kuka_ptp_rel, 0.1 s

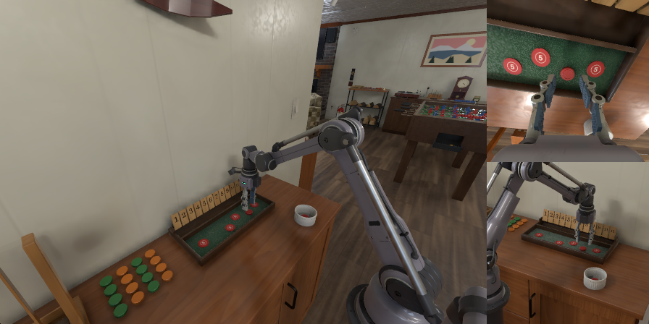R joints 14 40 123 0 90 -22, 529 -127 63, 1 0 -100, 15 -99 0, 44. Camera 62 412 599, 61 -66 -43, -73 -68 0

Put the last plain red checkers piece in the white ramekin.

PTP_REL {A1 -0.05, A2 0.60, A3 1.16, A4 0.00, A5 0.00, A6 0.05}
